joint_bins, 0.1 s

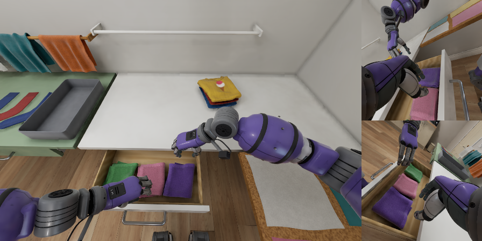R joints 62 41 -67 117 -114 61 159, 356 -23 870, 0 -3 -100, 10 100 -3, 40, tips 15 19 124, 21 74 125, 4 74 125, -12 75 122. L joints 44 80 -87 138 -5 -17 42, 219 135 840, 10 -18 -98, -47 86 -20, 27, tips 14 -26 125, 21 -68 126, 4 -68 125, -12 -68 122. Torso joints 474. Base. Head 0 52. Camera 140 0 1356, 62 0 -78, 0 -100 0

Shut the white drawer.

125 136 130 132 130 122 127 108 128 128 128 128 128 128 128 128 128 128 128 128 106 132 139 130 84 121 170 72 128 128 128 128 128 128 128 128 128 128 128 128 129 128 128 128 128 128
